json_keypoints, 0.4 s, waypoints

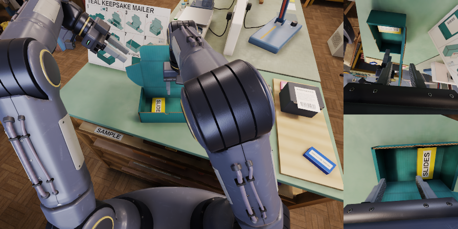R 486 -26 114, 5 0 -100, -4 100 0, 66. L 546 165 230, -1 -71 -70, 100 1 -3, 37. Base. Head 0 54. Camera 46 1 577, 58 0 -81, 0 -100 0
{"right": {"points": [480.8, -26.5, 233.9, 488.1, -69.4, 114.1, 484.8, 16.9, 114.1]}, "left": {"points": [547.6, 250.6, 314.9, 574.4, 165.6, 229.6, 517.4, 165.2, 231.3]}, "base": [0.0, 0.0, 0.000], "head": [0.000, 0.950]}

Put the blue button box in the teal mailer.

{"right": {"points": [477.6, -174.5, 241.5, 496.1, -216.0, 122.4, 488.0, -130.0, 122.5]}, "left": {"points": [547.7, 250.3, 314.9, 574.5, 165.5, 229.5, 517.4, 165.0, 231.1]}, "base": [-0.1, 0.1, 0.000]}
